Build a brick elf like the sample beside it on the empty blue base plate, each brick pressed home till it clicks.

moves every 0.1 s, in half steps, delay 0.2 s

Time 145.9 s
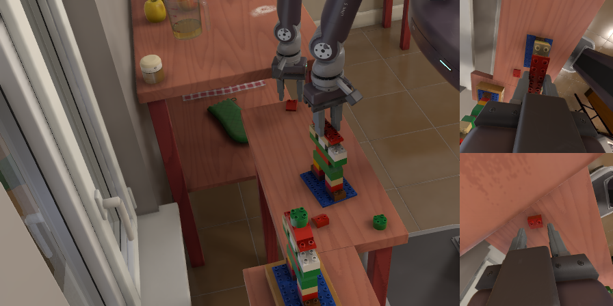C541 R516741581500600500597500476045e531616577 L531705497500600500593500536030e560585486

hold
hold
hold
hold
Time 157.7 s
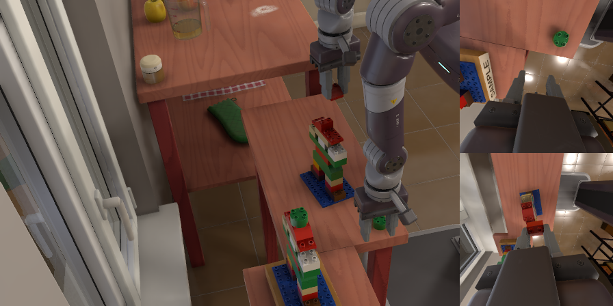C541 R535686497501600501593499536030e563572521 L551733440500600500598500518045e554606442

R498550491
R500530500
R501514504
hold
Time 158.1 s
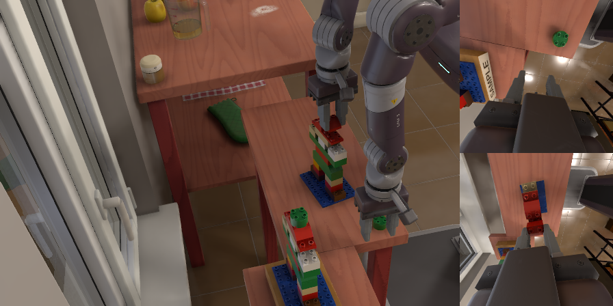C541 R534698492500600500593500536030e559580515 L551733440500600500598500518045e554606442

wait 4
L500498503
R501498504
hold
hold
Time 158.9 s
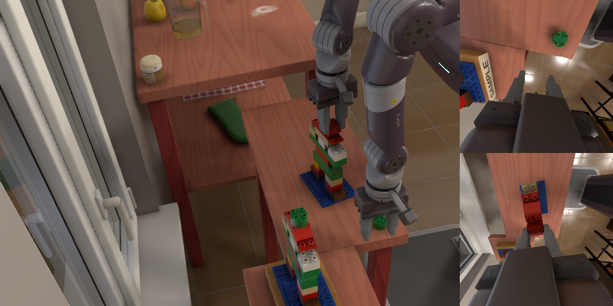C541 R534700492500600500593500536030e559581515 L551733440500600500598500518045e554606442

hold
R500500503
R500502506
R500502506
R501504504
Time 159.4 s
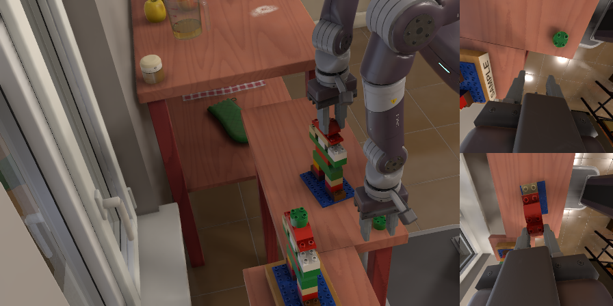C541 R534700493500600500593500536030e558581515 L551733440500600500598500518045e554606442

R501506501
R501506501
R501508501
R503512503
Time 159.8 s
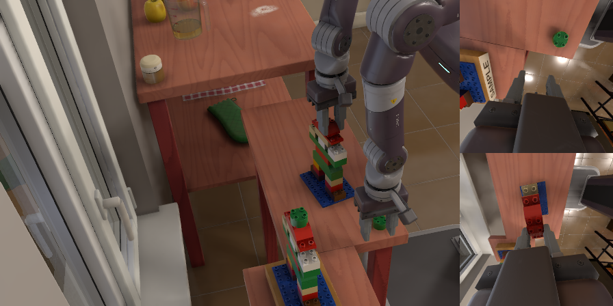C541 R534701493500600500593500536030e558582515 L551733440500600500598500518045e554606442

R503516503
R503516503
R503516503
hold
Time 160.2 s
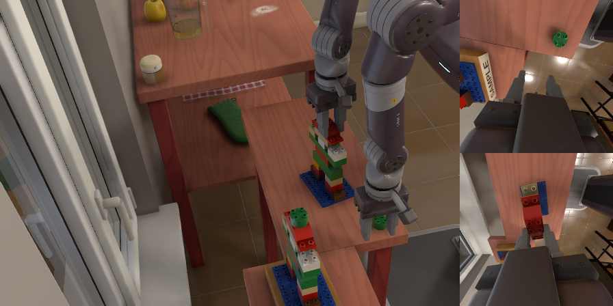C541 R534702493500600500593500536030e557583515 L551733440499600500598500518045e554606442

R503508503
R503500503 L500498503
R503498503
hold
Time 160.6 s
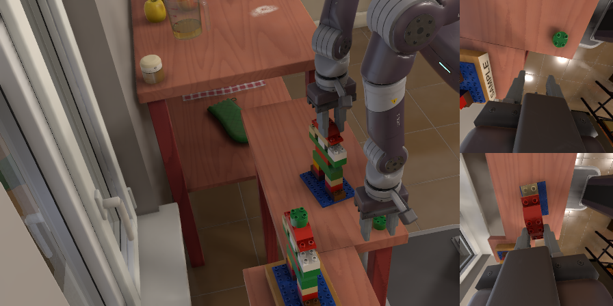C541 R534702493500600500593500536030e557583515 L551733440500600500598500518045e554606442

hold
hold
hold
R503498503
hold
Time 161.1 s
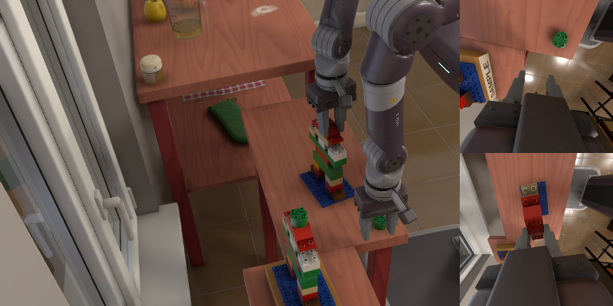C541 R534702493500600500593500536030e557583515 L551733440500600500598500518045e554606442

hold
R503498503500500500520
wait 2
R501498501
R501496501 L503500503
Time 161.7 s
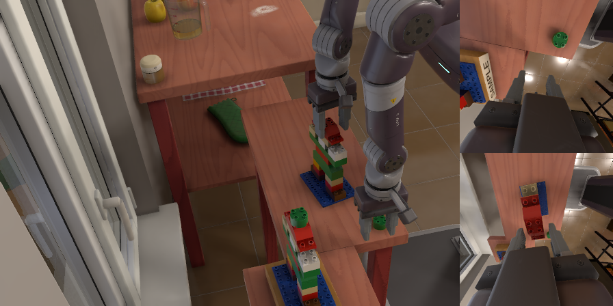C541 R534702493500600500593500536050e558583515 L551733440500600500598500518045e554606442

R497484506 L506502516
R491474517 L511504533
R471478543 L517506560
R451488569 L525512580
R439498585 L525520578
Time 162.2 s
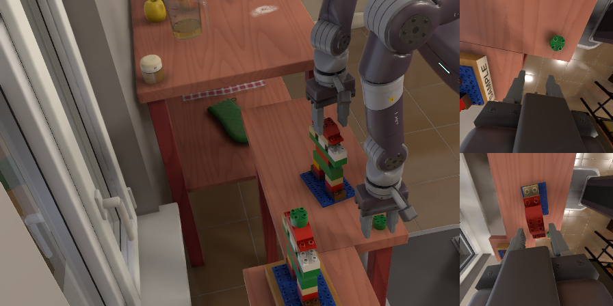C541 R533699494500600500593500536050e558580517 L552734444500600500598500518045e553606445

R435506589500500500540 L520524563
R434508587501500501540 L512524537
R435508586501500501529 L506520513
R438508586 L504512502
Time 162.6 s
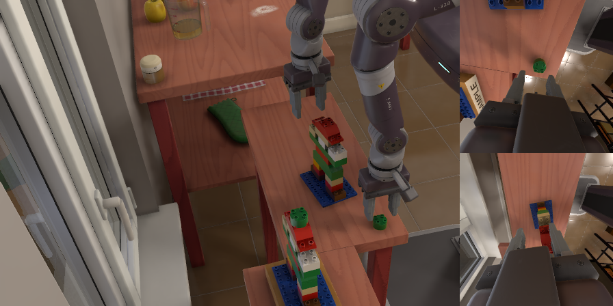C541 R519699513501600499593500536080e548581530 L556738460500600500598500518045e550612461

R439510582
R449516571
R460520558 L501498501
R477520534
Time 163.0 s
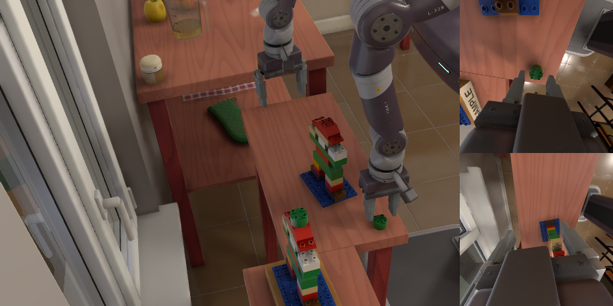C541 R505701530501600499593500536094e540585542 L557741461500600500598500518045e550614461

R491518514
R500512503
hold
R501498499
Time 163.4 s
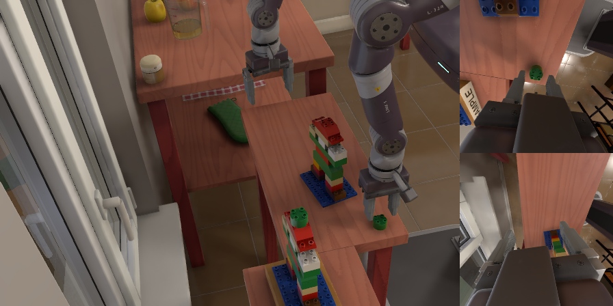C541 R501706537501600500593500536094e537589544 L557741461500600500598500518045e550614461

hold
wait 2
R501498499
R500498497 L501498499
hold
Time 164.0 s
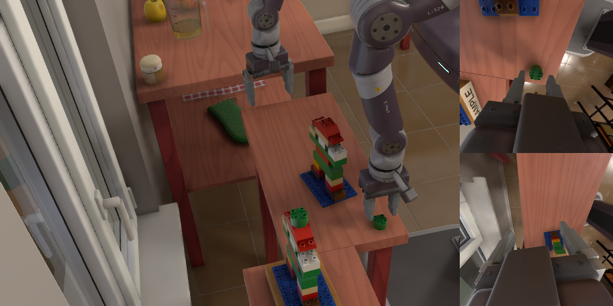C541 R501706537500600500593500536094e537589544 L557741461500600500598500518045e550614461

hold
hold
L503510500
L503522500
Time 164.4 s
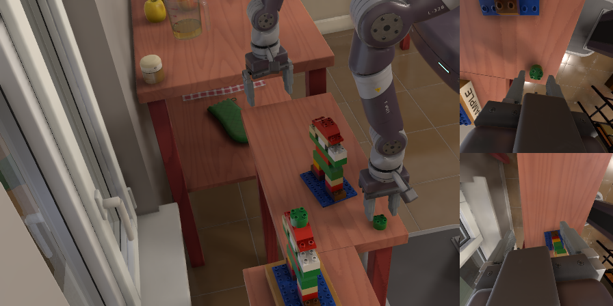C541 R500706536500600500593500536094e537589544 L557741461500600500598500518045e550614461

L501526499
L501524499
L503518500
L501512501
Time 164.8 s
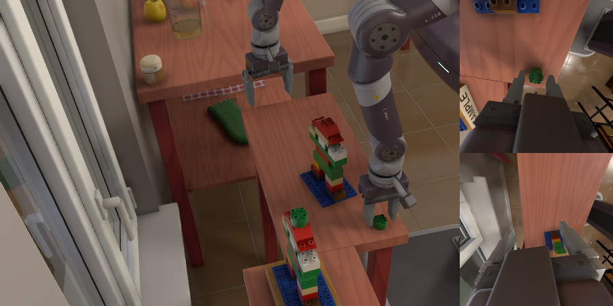C541 R500706536500600500593500536094e537589544 L557746461500600500598500518045e549620461

L501506501
L500502500
hold
hold
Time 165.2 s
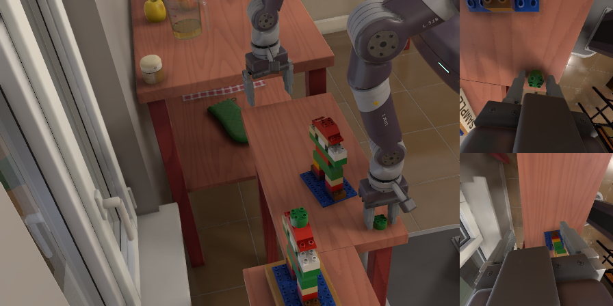C541 R500706536500600500593500536094e537589544 L557748461500600500598500518045e549622461

L503498500500500500460
L503498500500500500460
L501498501500500500469
L500500500
L500496500
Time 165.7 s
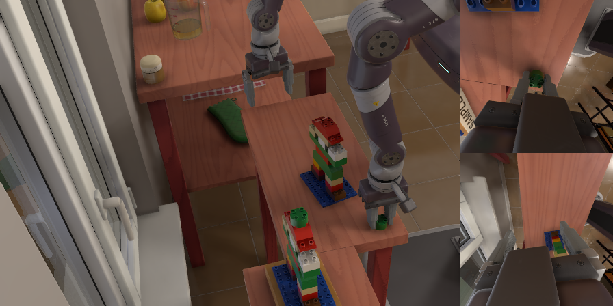C541 R500706536500600500593500536094e537589544 L557748461500600500598500518029e549622461

L501482501
L500464503
L495438513500498500500
L485416525500494500500
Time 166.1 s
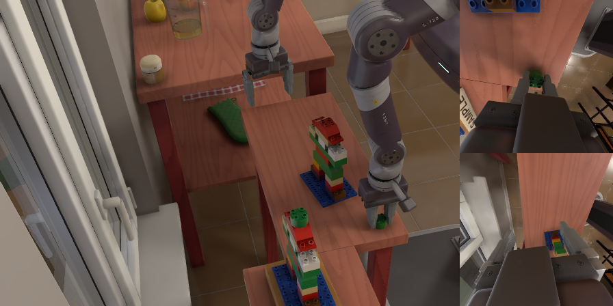C541 R500706536500600500593500536094e537589544 L556746461500600500598500518029e549618461

L478406536499492499500
L473404541499492499500
L470404544501494499500
L468404545501494499500
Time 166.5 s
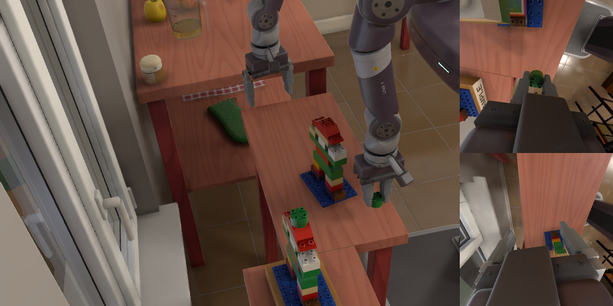C541 R500706536500600500593500536094e537589544 L553730466499600500598501522029e552603467

L468404545501492499500
L468404545500492500500
L467406549500492500500
L465412554500492500500
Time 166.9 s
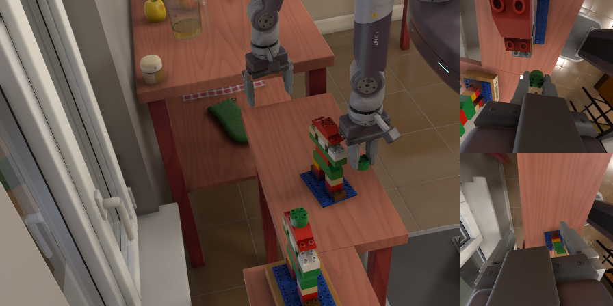C541 R500706536500600500593500536094e537589544 L546707476499600500596501528029e564580475

L457426563501492499500
L453446567501492499500
L458486560500494500500
L468520545500494500500
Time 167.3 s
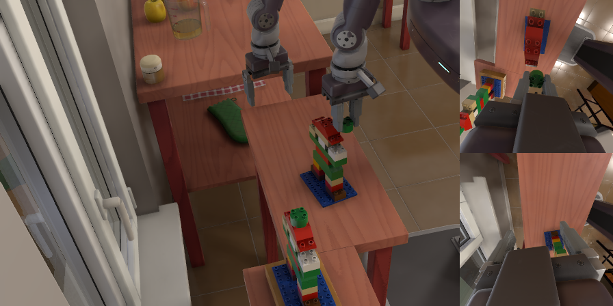C541 R501706536500600500593500536094e537589544 L537689489499600500594501533029e570571480

L482530525
L497524508
L503514500
hold
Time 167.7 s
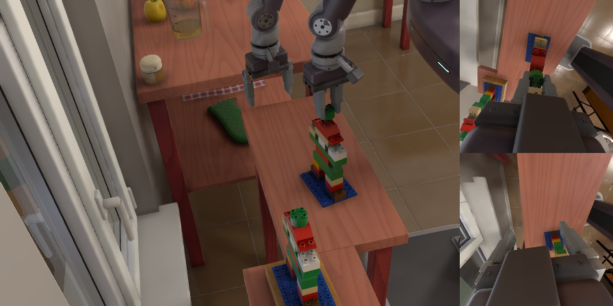C541 R500706536500600500593500536094e537589544 L531693497500600500593500536029e566577484

hold
hold
L501502499
L501504499
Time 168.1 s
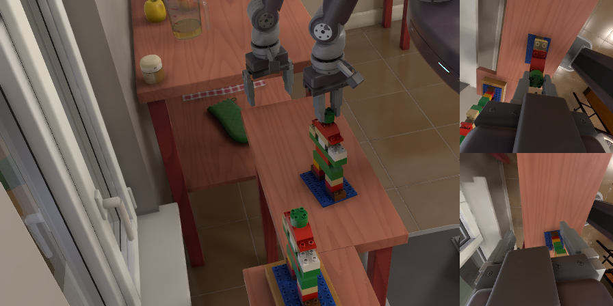C541 R500706536500600500593500536094e537589544 L531694497500600500593500536029e565577485

L501506499
L503508500
L503510500
L503512500
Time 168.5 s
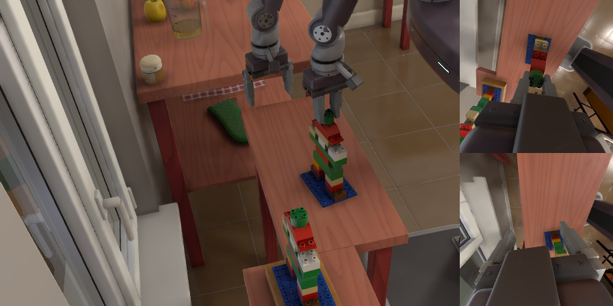C541 R500706536500600500593500536094e537589544 L531696497500600500593500536029e565578485

L501516499
L501516499
L501518499
L503516500
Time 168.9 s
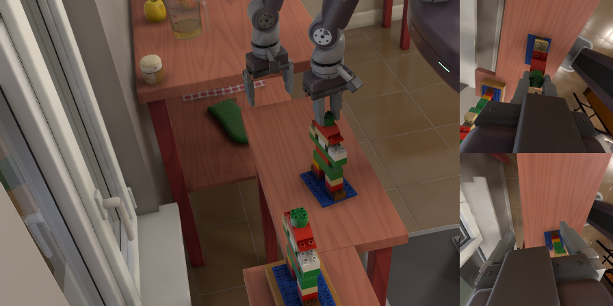C541 R501706536500600500593500536094e537589544 L531697497500600500593500536029e564579485

L503508500
L503500500
L501498499
hold
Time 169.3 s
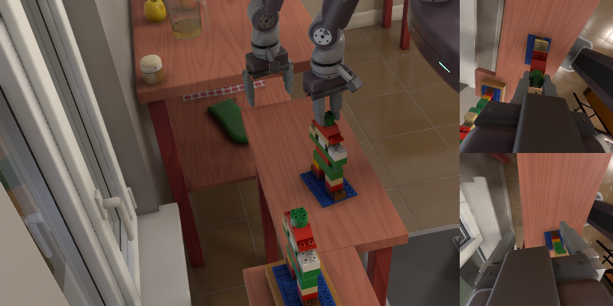C541 R500706536500600500593500536094e537590544 L531697497500600500593500536029e564579485

hold
hold
hold
L503502500
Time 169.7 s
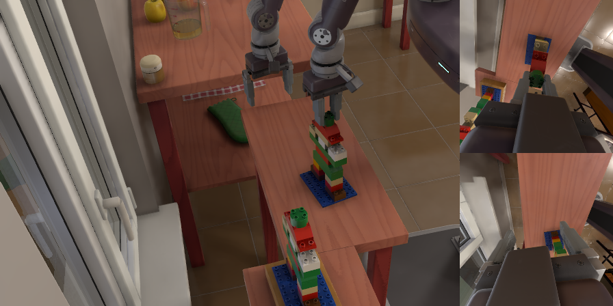C541 R500706536500600500593500536094e537589544 L531697497500600500593500536029e564579485

L503504500
L503510500
L501516499
L501520499
L501524499
L501526499
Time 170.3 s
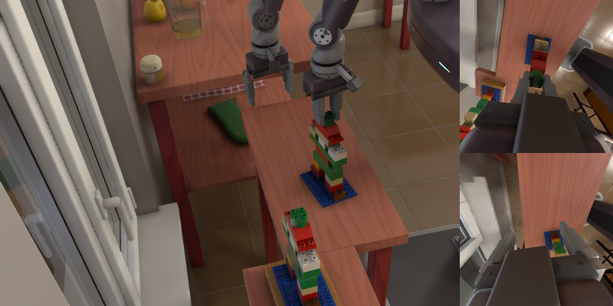C541 R501706536500600500593500536094e537589544 L531697497500600500593500536029e564579485

hold
hold
L501524499
L501512499
L501502499
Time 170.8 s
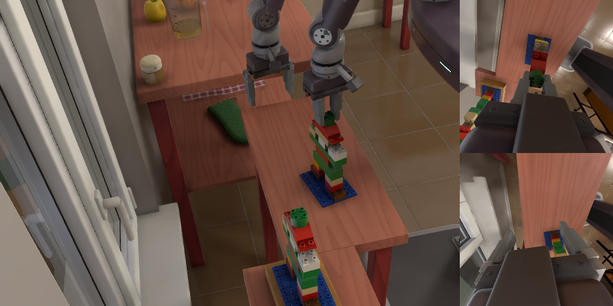C541 R501706536500600500593500536094e537590544 L531697497500600500593500536029e564579485

L501498499
hold
hold
hold
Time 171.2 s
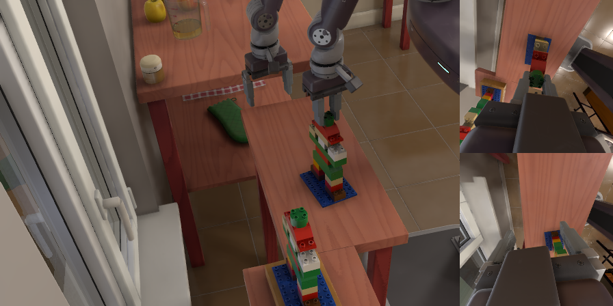C541 R500706536500600500593500536094e537589544 L531697497500600500593500536029e564579485

hold
hold
L503498500500500500531
hold
hold
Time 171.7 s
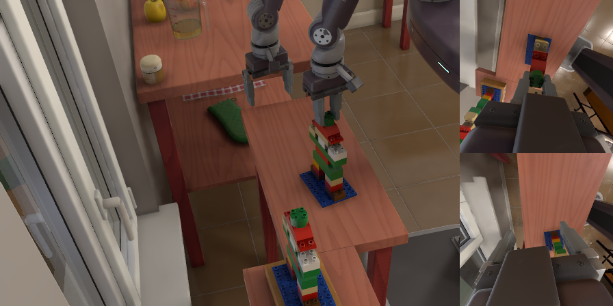C541 R500706536500600500593500536094e537589544 L531697497500600500593500536029e564579485

hold
L501492499
L501478499
L506460486500500500534
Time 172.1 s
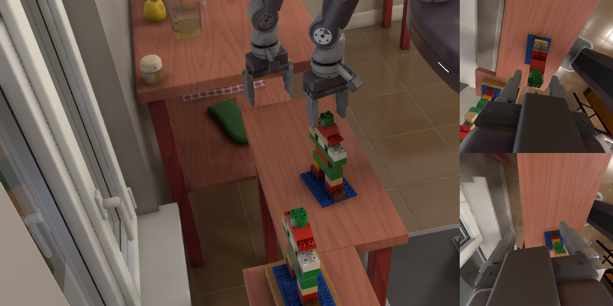C541 R500706536500600500593500536094e537589544 L531696497500600500593500536060e564578485

L510444464
L511446438
L515464416
L517482412
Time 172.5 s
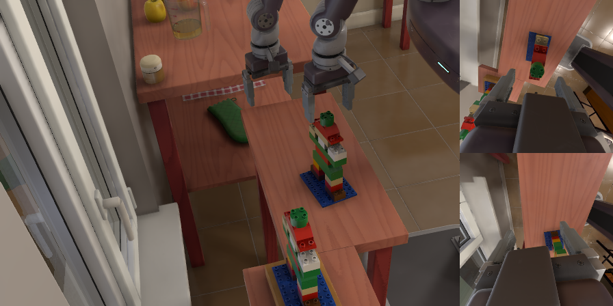C541 R500706536500600500593500536094e537589544 L532689494499600500593501536094e568573481

L515490421
L510494442
L509496462
L507496480
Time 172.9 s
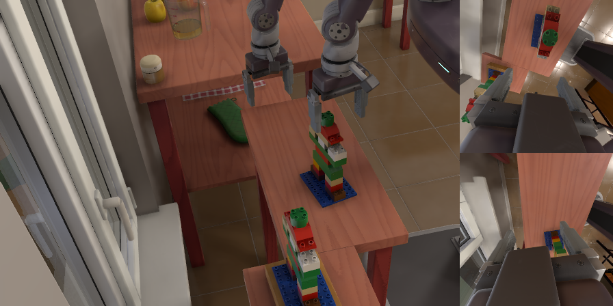C541 R500706536500600500593500536094e537589544 L535683475499600501593500536094e573567469

L505498493
hold
hold
hold
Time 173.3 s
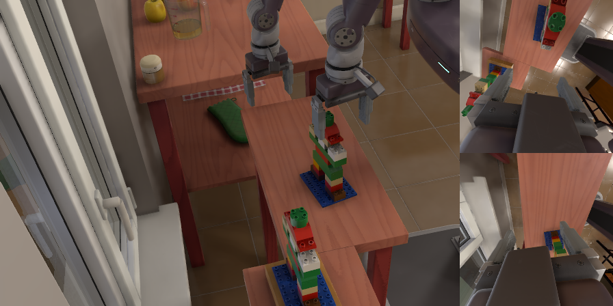C541 R500706536500600500593500536094e537589544 L536683471499600500593500536094e573567468

hold
hold
hold
hold
